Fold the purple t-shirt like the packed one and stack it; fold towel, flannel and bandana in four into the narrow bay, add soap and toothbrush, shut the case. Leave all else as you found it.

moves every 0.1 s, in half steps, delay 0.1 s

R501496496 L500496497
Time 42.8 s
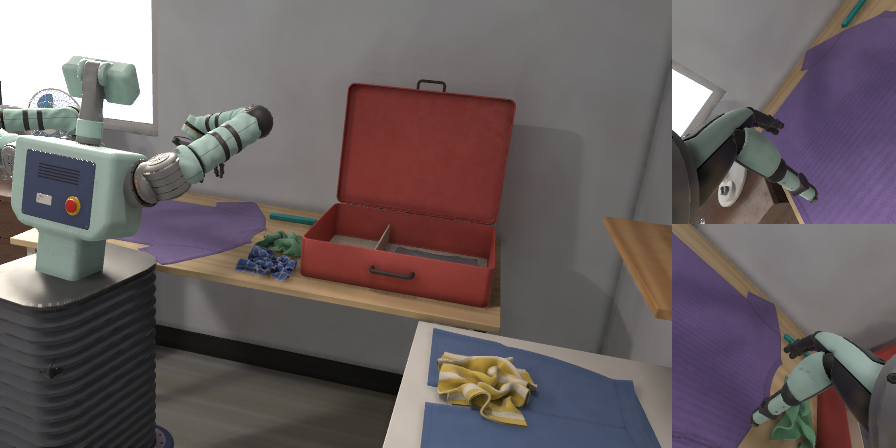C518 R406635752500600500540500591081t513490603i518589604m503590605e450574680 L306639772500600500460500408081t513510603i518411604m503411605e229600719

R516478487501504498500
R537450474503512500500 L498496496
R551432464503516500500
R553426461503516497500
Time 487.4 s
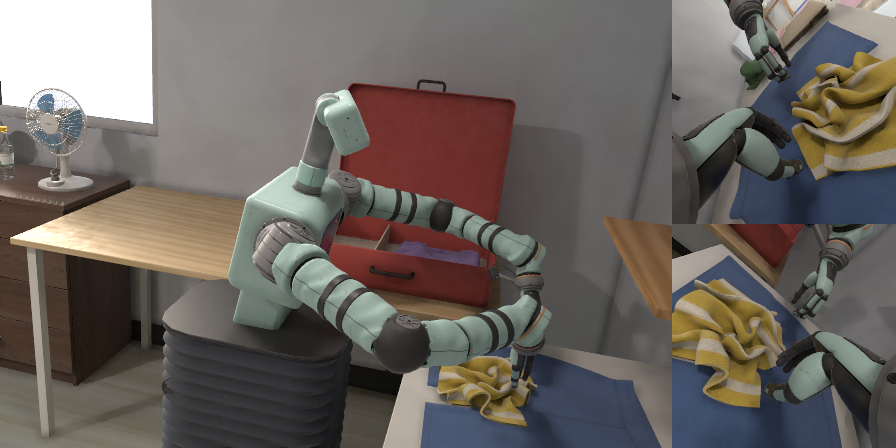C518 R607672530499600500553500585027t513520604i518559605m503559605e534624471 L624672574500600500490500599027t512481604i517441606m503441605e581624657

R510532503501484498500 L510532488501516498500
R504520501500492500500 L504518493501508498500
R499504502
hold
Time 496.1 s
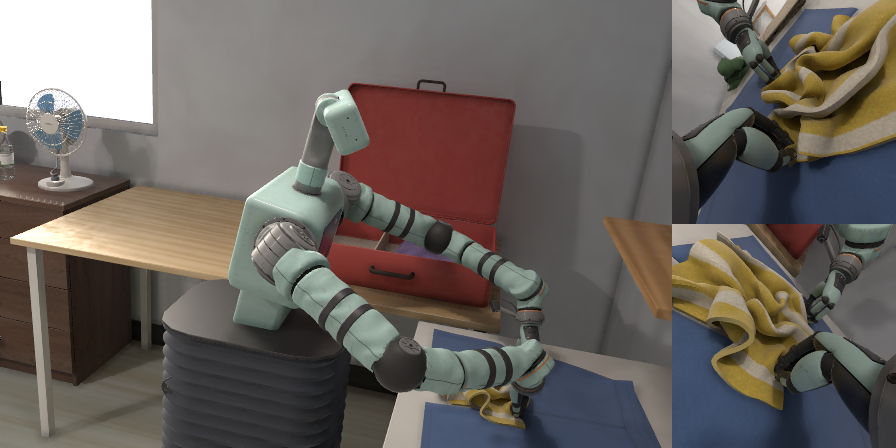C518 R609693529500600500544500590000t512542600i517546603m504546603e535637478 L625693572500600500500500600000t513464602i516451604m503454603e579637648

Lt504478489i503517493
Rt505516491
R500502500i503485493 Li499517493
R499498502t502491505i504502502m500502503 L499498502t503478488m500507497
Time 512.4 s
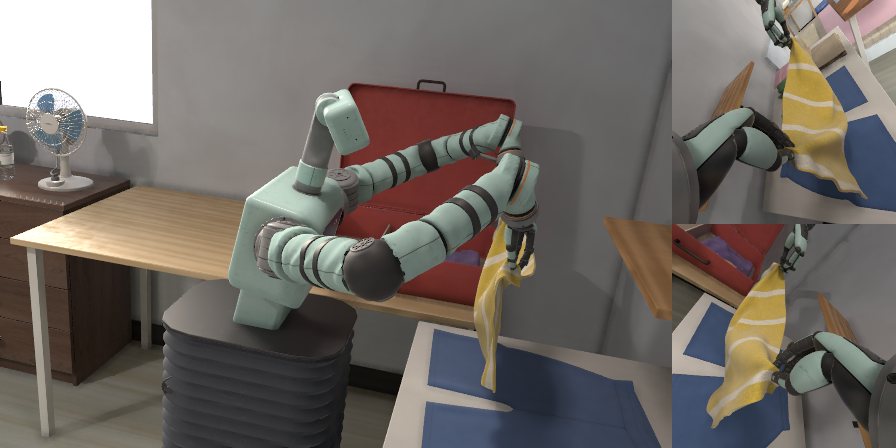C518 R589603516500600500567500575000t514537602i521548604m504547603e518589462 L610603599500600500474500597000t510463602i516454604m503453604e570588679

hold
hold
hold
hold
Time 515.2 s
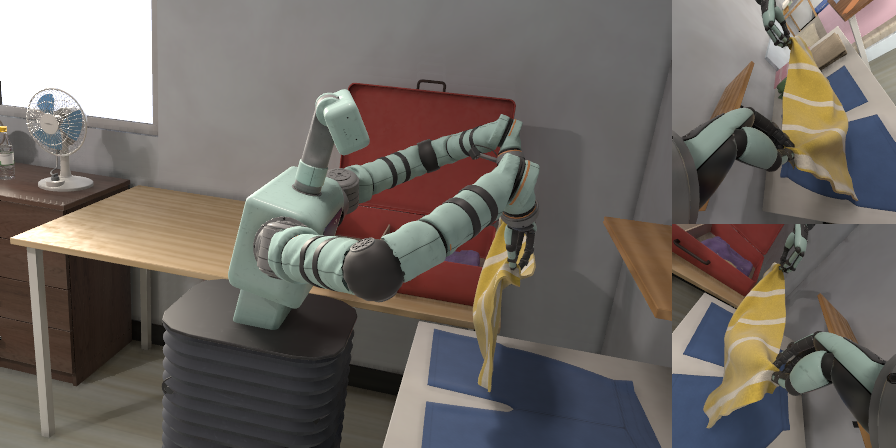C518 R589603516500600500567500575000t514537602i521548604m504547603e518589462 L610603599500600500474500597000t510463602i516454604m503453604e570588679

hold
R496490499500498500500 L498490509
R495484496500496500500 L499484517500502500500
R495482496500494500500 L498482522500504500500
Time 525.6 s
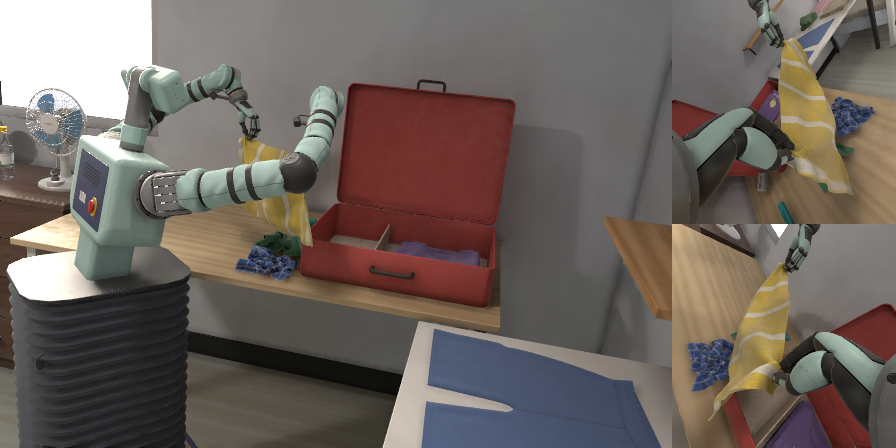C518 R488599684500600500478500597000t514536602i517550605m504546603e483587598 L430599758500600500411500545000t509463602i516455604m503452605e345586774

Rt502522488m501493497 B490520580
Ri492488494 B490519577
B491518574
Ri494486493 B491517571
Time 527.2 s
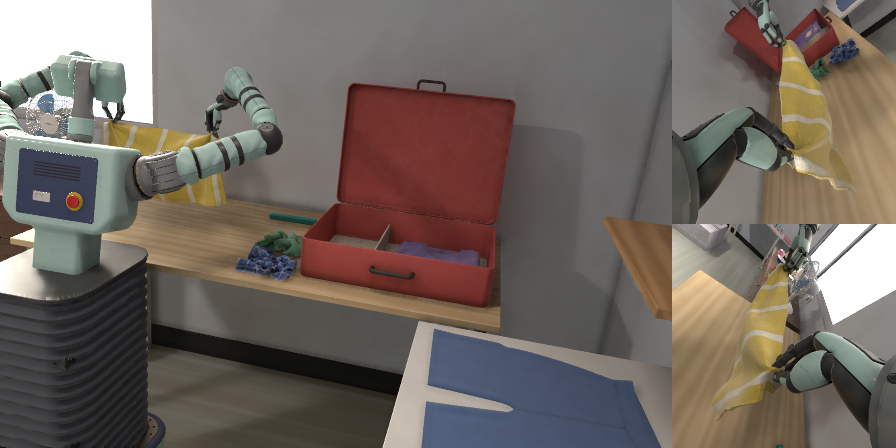C518 R406598761500600500422500562000t512539603i519547605m503545604e456587691 L315598782500600500402500480000t509464602i516455604m502452605e239586742

Ri499482491
hold
hold
hold
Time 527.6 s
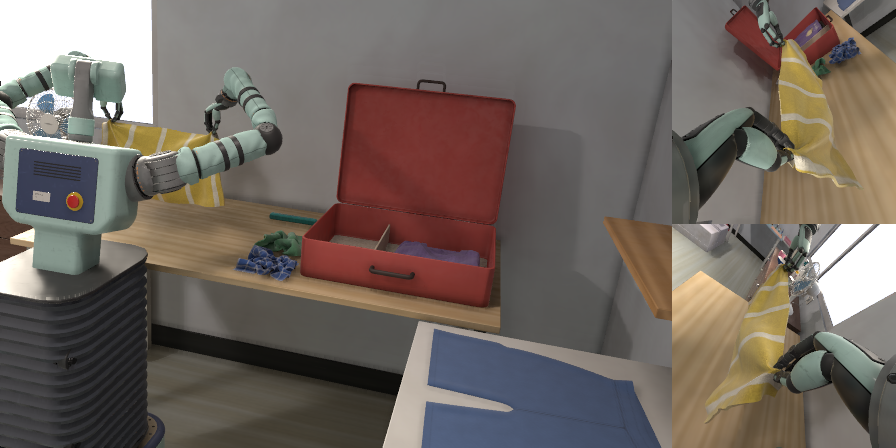C518 R406598761500600500421500562000t511539602i518547605m502545604e456587691 L315598782500600500402500479000t509464602i516455604m502452605e238586741

hold
hold
hold
hold
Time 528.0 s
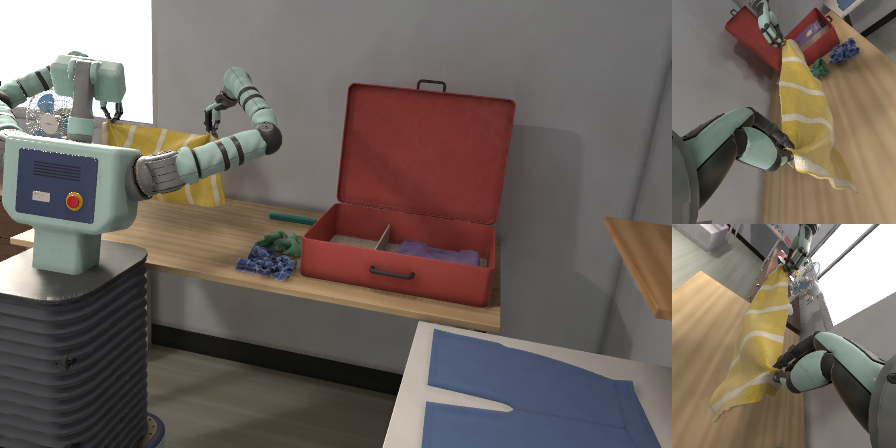C518 R406598761500600500421500562000t512539602i519547605m502545604e456587691 L315598782500600500402500479000t509464602i516455604m502452605e238586741

hold
hold
R500498500 L500498500
R504506517 L506506518
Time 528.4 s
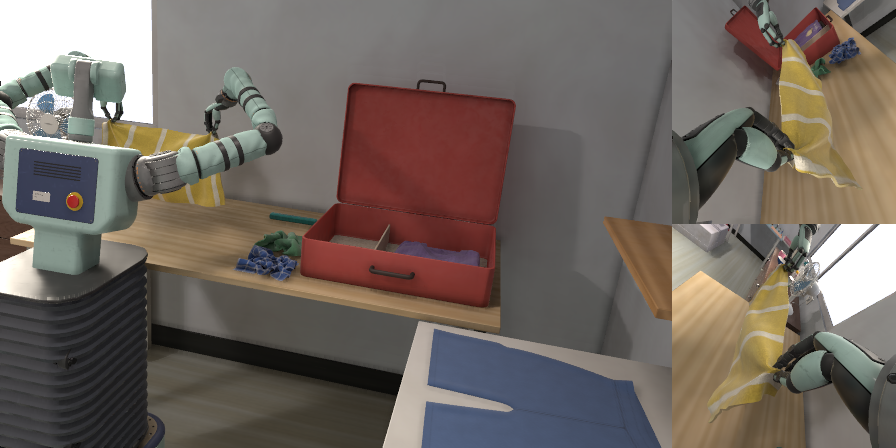C518 R406598761500600500421500562000t512539602i519547605m502545604e456587691 L315598782500600500402500479000t509464602i516455604m502452605e238586741

R512514533 L512514536
R514520543 L514520546500502500500
R514520543500502500500 L514520546
R511516540 L514518543
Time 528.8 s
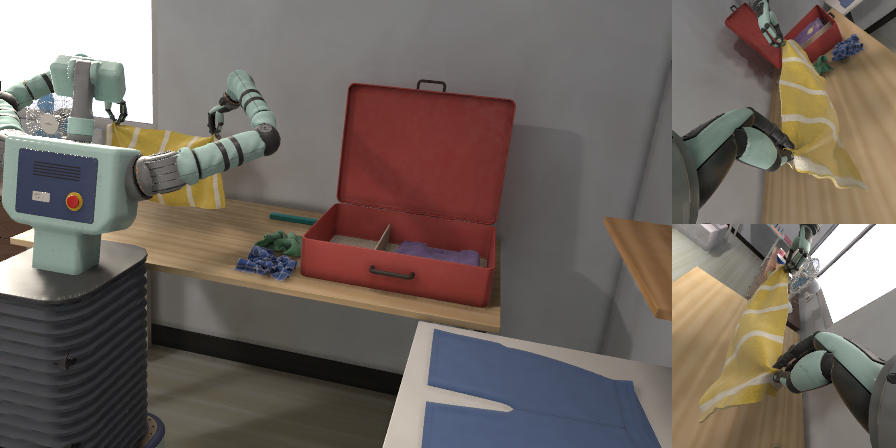C518 R408602767500600500421500562000t512538602i519547605m502545604e454589695 L317602789500600499402500480000t509464602i516455604m502452605e243588745

R511514537 L514516540
R512516539 L512516541
R512518541503502500500 L514516543
R512518541 L515518544501502498500
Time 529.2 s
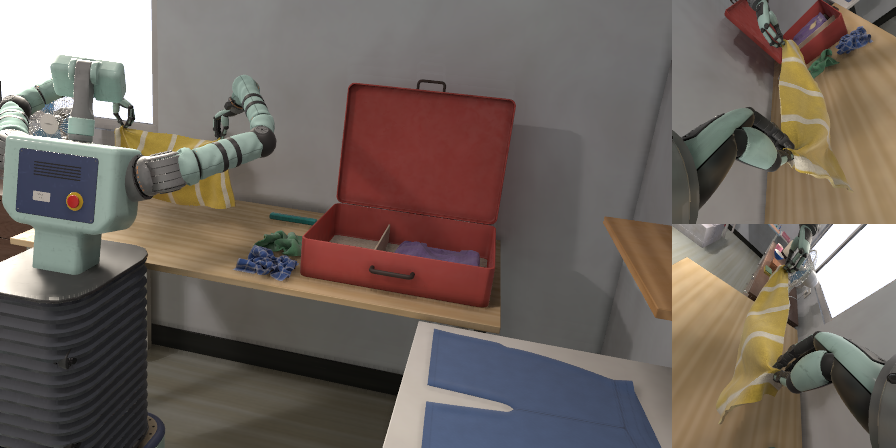C518 R411606777500600499422500562000t512538602i519547605m502545604e450592701 L320606799500600499402500480000t509464602i516455604m502452605e251591749

R514518540501502498500 L514518546
R514518540 L513516544
R511516540 L514516543
R511516540 L514516543
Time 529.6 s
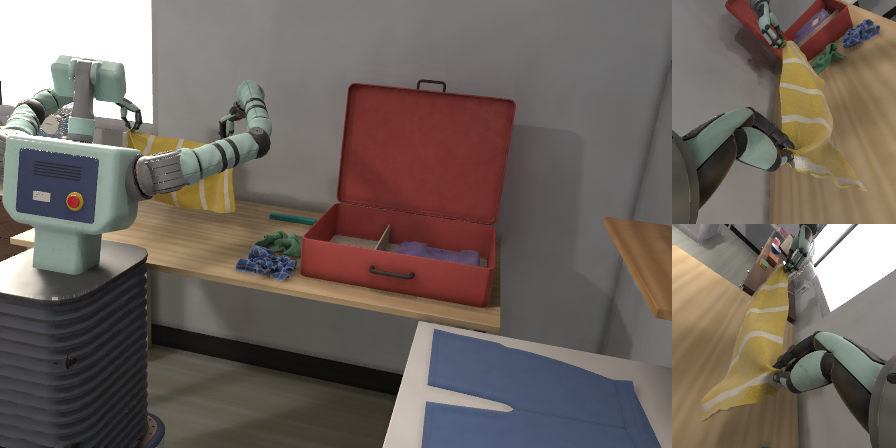C518 R414611787500600499423500563000t512538602i519547605m502545604e445594708 L323611810500600499402500482000t509464602i516455604m502452605e260593753

R512516536 L512518539
R506520518 L507520519
R500522500 L500522500
R498522490 L498522490503502500500
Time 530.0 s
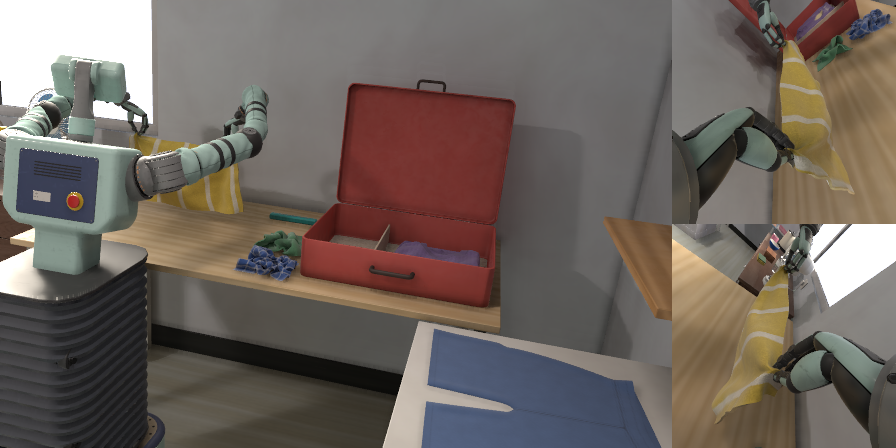C518 R416616795500600499423500563000t512538602i519547605m502545604e440596713 L326616818500600499402500482000t509464602i516455604m502452605e270595755

R496522486 L496524486
R494526479 L494526479
R491528470 L491528470
R491528461 L489528463e455516491
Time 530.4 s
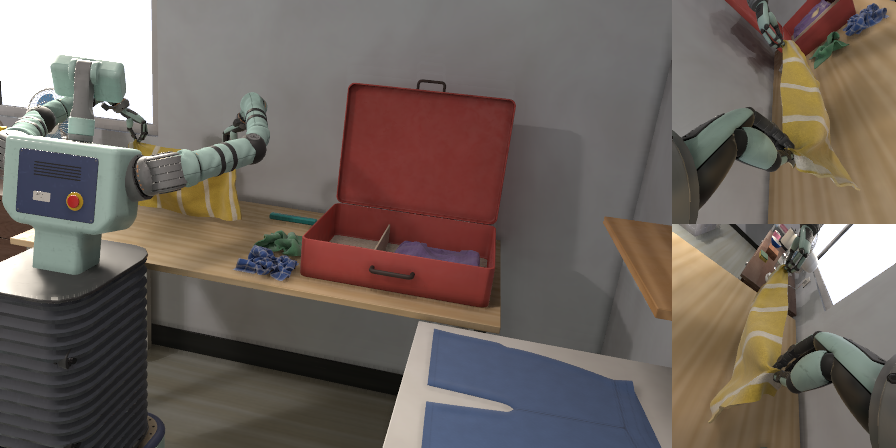C518 R415622792500600500423500563000t512538602i519547605m502545604e444600711 L325622816500600500402500482000t509464602i516455604m502452605e265599755

R489528460 L489528460
R491528461e525512474 L489526460
R491528464 L489528463
R491528464 L491528464
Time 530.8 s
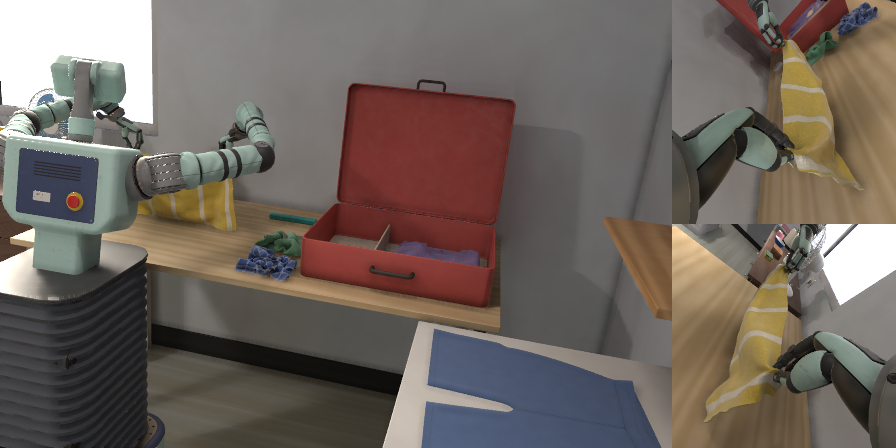C518 R413629785500600501423500564000t512539602i519547605m502545604e451604703 L323629808500600501402500482000t509464602i516455604m502452605e254603752

R489530463 L491528464
R489528463 L489528463
R491526464 L489528463
R491526464 L489526463
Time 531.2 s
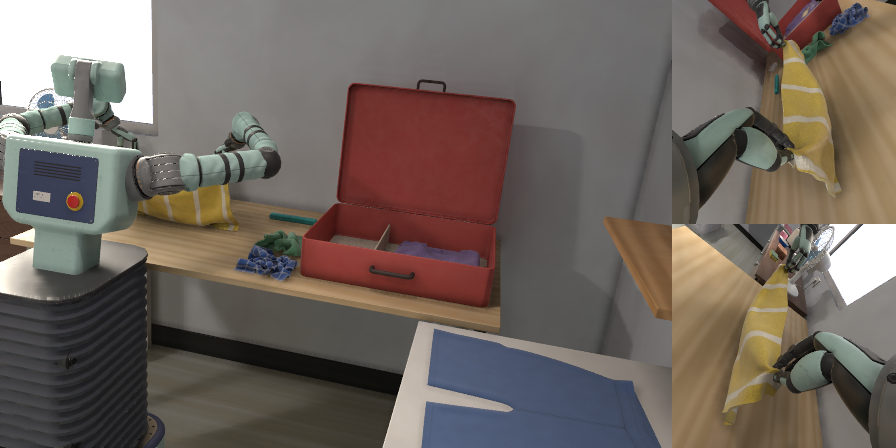C518 R411636777500600500423500564000t512539602i519547605m502545604e456607697 L321636800500600501402500482000t509464602i516455604m502452605e246606749

R491526464 L491526464
R491526464 L491526464
R491526464 L490524465
R491526464 L490526465
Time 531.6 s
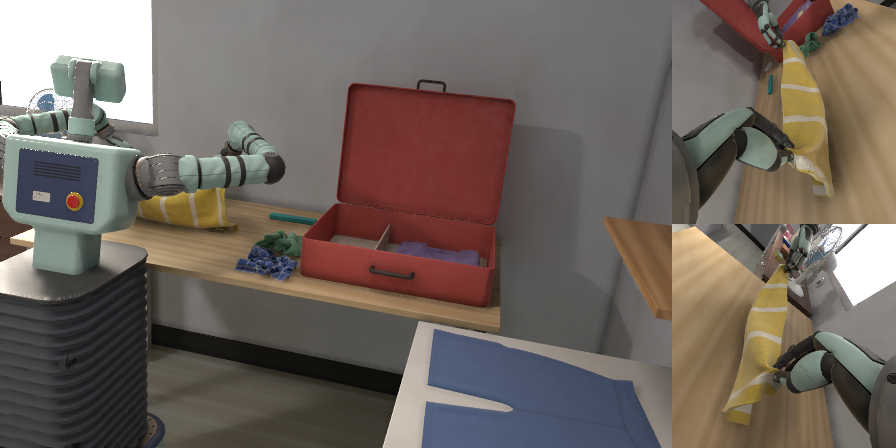C518 R409643769500600500423500564000t512539602i519547605m502545604e460609691 L319643793500600501402500482000t509464602i516455604m502452605e239609746

R491526464 L491526464
R491524464 L491524464
R491524464 L491526464
R491526464 L490526465
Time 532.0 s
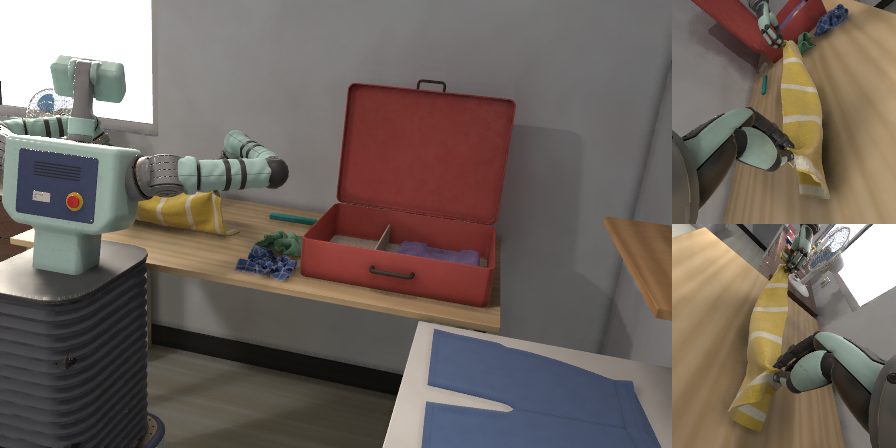C518 R407649762500600500423500564000t512539602i519547605m502545604e463610685 L317649785500600501402500482000t509464602i516455604m502452605e234611742

R490526465 L491526464
R491524464 L491526464
R489524463 L491526464
R491526464 L491524464
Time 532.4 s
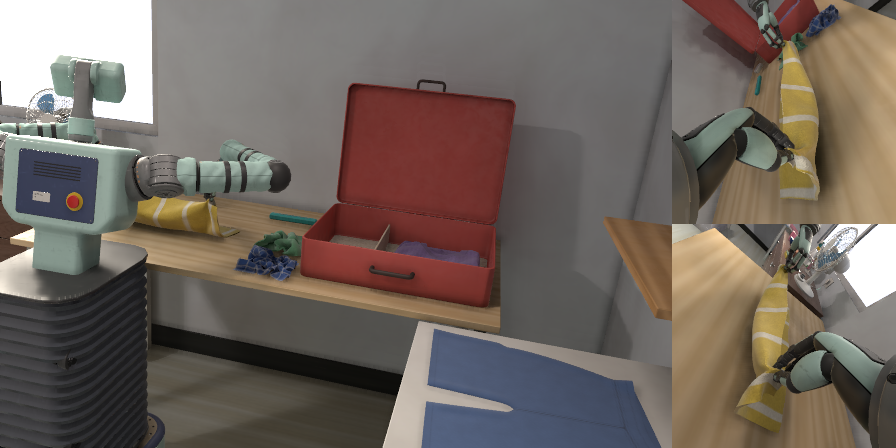C518 R405655754500600500423500564000t512539602i519547605m502545604e465612680 L315655778500600501402500482000t509464602i516455604m502452605e229612738

R491526464 L490524465
R490526465 L490526465
R491524467 L491524467
R494512479 L495514478
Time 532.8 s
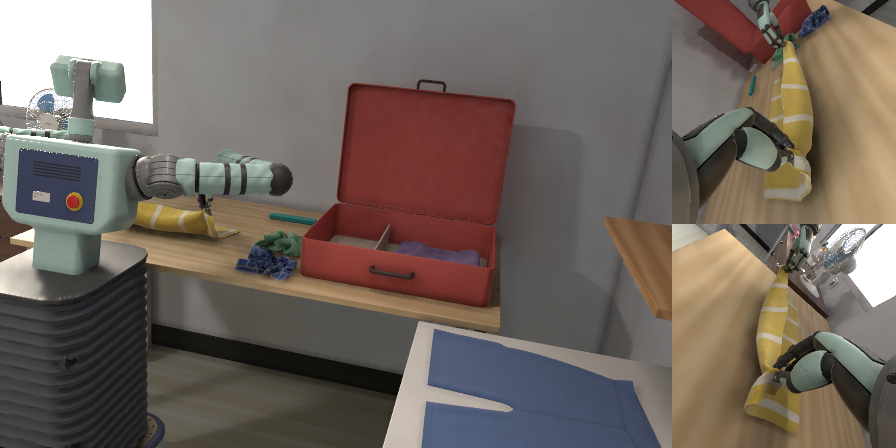C518 R403662747500600500423500564000t512539602i519547605m502545604e466613675 L313662770500600500402500482000t509464602i516455604m502452605e225614735

R498502493
hold
hold
R500496497
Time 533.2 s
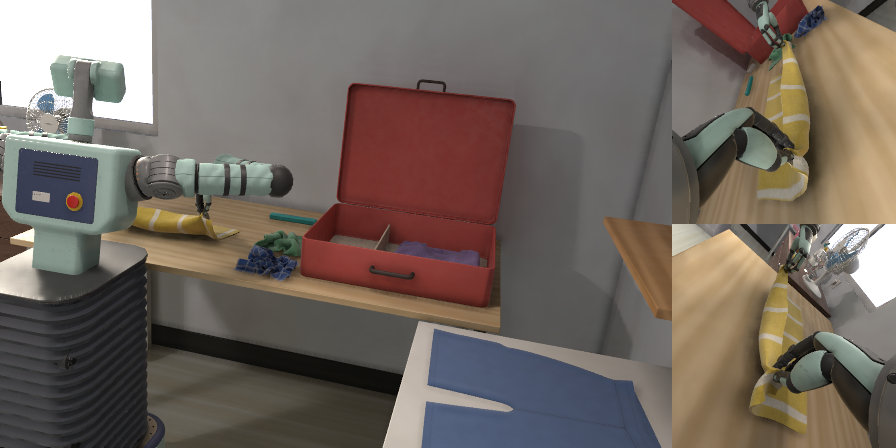C518 R403664744500600500423500564000t512539602i519547605m502545604e467613674 L313664768500600500402500482000t509464602i516455604m502452605e224614734

hold
hold
hold
R505488512 L504486514
R511478527500502500500 L510476529
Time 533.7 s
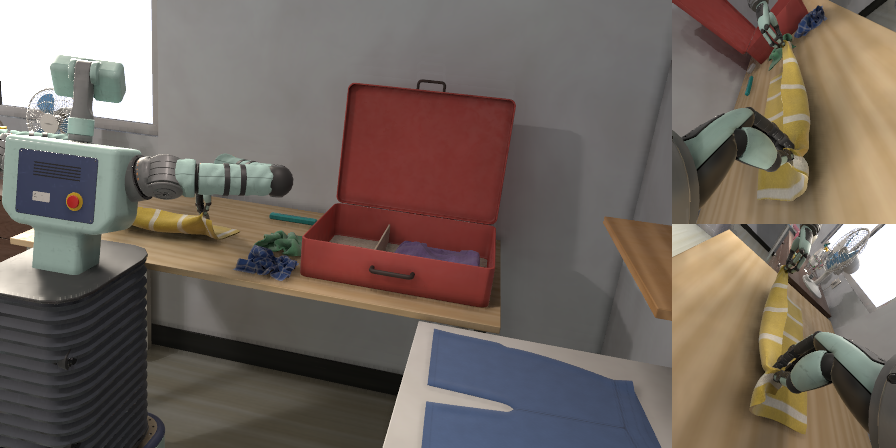C518 R403664744500600500423500563000t512539602i519547605m502545604e467613674 L313664768500600500402500482000t509464602i516455604m502452605e224614734

R510474532 L512476533
R510474532 L512476533500498500500
R511474530 L512474533
R511478530 L510476532502500501500
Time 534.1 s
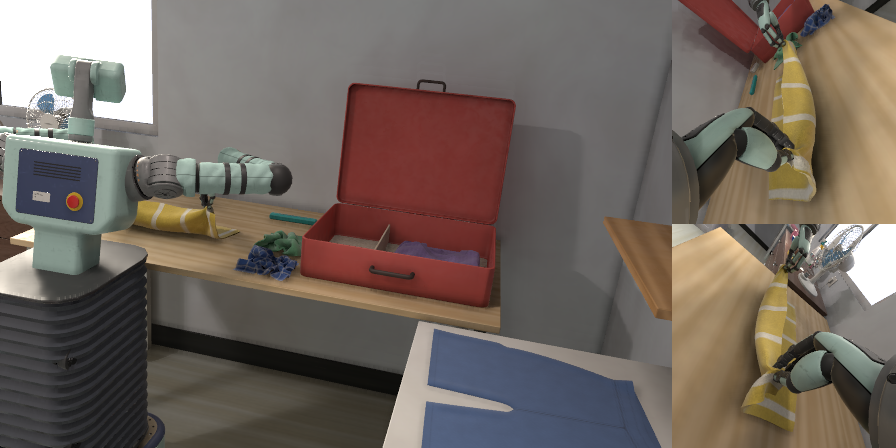C518 R405659751500600500423500564000t512539602i519547605m502545604e465613677 L315659775500600500402500482000t509464602i516455604m502452605e228614737

R510496529 L510494532
R507514529 L507514532
R507522529 L507522532
R507522526 L509522530
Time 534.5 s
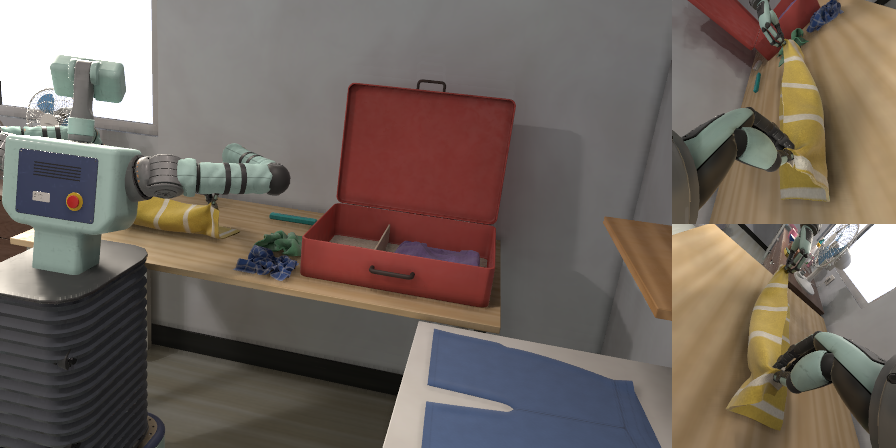C518 R407659758500600500423500564000t512539602i519547605m502545604e464614682 L317659783500600500402500482000t509464602i516455604m502452605e233615741

R507522526 L507522529
R507524526 L507522529
R507524526 L507524529
R507522526 L507524529
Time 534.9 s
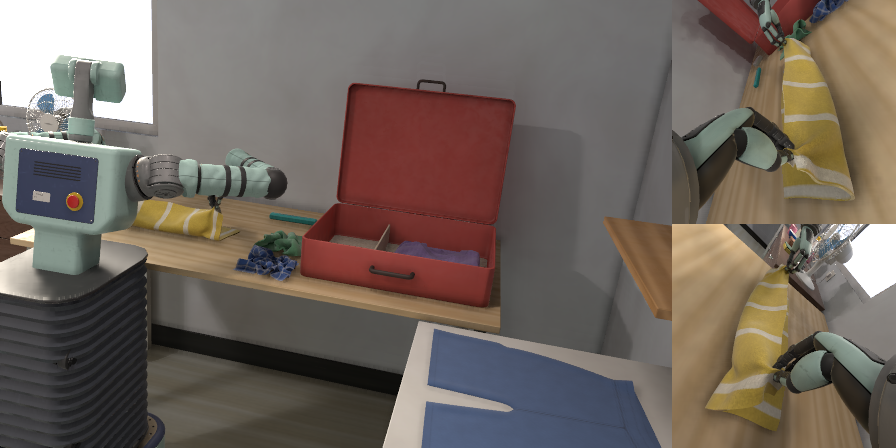C518 R409665765500600500423500564000t512539602i519547605m502545604e461619687 L319664790500600500402500482000t509464602i516455604m502452605e238620744

R507524526 L508524528
R506526524 L508526525
R506526524 L506526524
R506524524 L505526522e525512510
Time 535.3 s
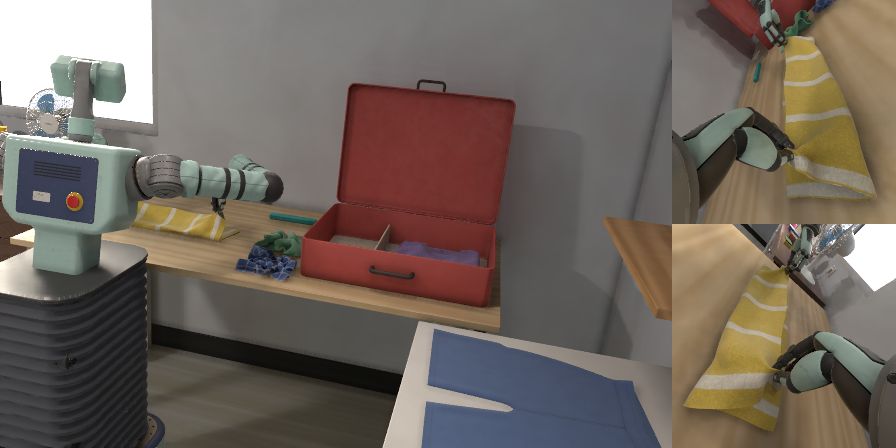C518 R411671771500600499423500564000t512539602i519547605m502545604e459624691 L321671797500600500402500482000t509464602i516455604m502452605e243624747

R505524522 L504526524
R505526522 L506524524
R506526524 L506526524
R506526521 L506526524
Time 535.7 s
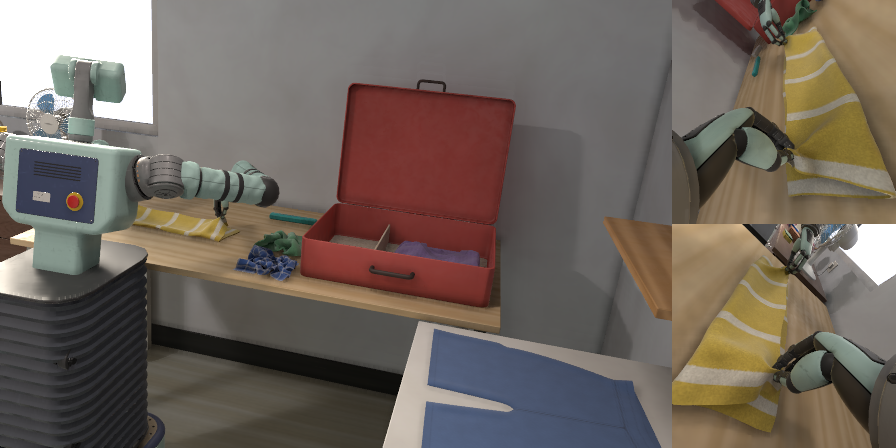C518 R412677777500600500423500564000t512539602i519547605m502545604e455628695 L323677802500600500402500482000t509464602i516455604m502452605e248627749

R505526522 L506526524
R506524521 L506524521
R504512511 L503514513
hold
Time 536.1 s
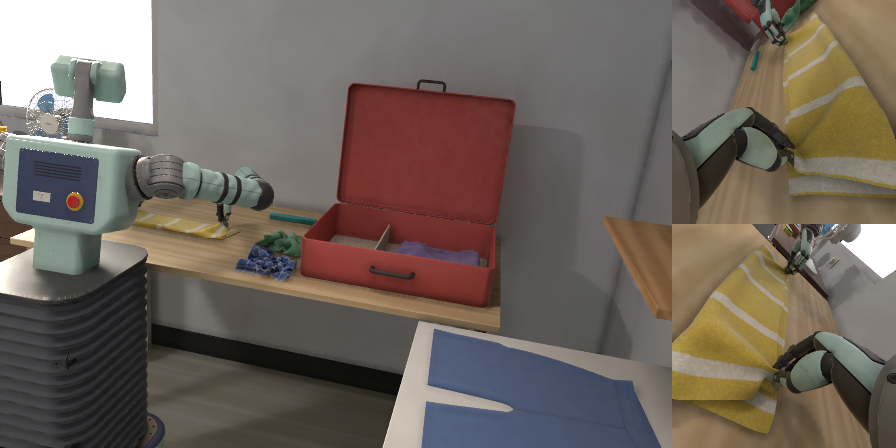C518 R414684782500600500423500564000t512539602i519547605m502545604e451632699 L324684808500600500402500482000t509464602i516455604m502452605e255631750

R498496499
L498496496
hold
R500500503 L502500504
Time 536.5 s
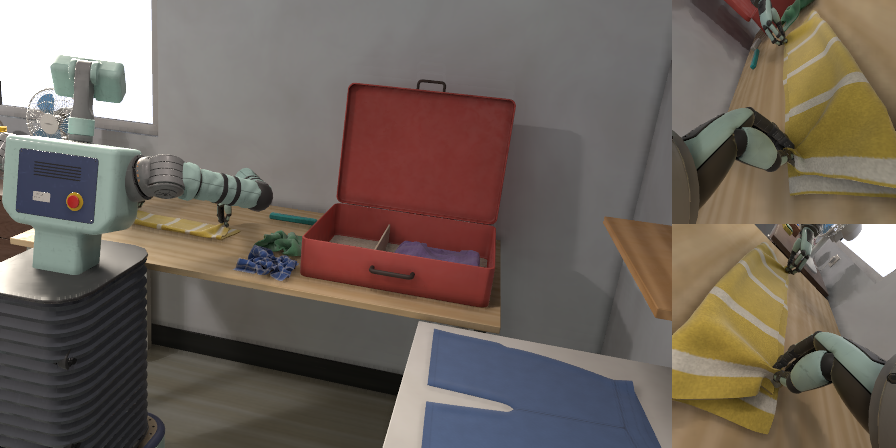C518 R414684783500600500423500564000t512539602i519547605m502545604e451632699 L324684809500600500402500482000t509464602i516455604m502452605e255631750

R501502508 L504502511
R501504511 L504504511
R501504511 L504504508
R501500506 L501500506
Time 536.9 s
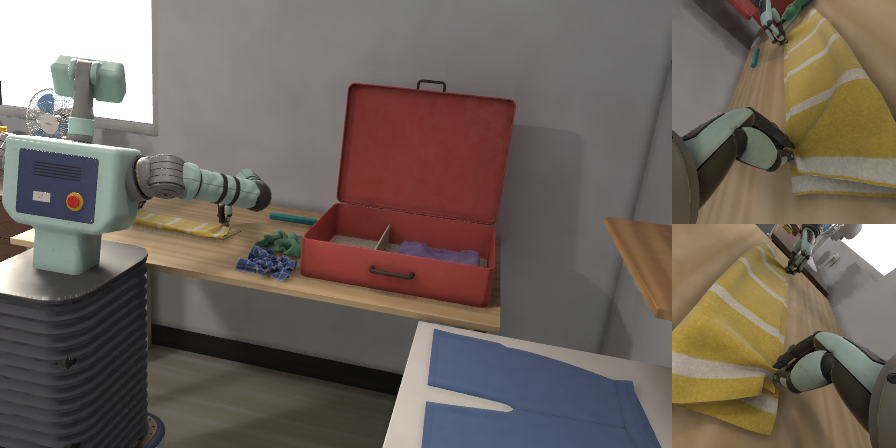C518 R414685784500600500423500564000t512539602i519547605m502545604e449633701 L325685811500600500402500482000t509464602i516455604m502452605e258632751

hold
hold
R501498496502500501500t505522488i498482492 Lt507477488
R504498495t503516492i498487494m501495498 L497496497t506483492i501511495m502507496
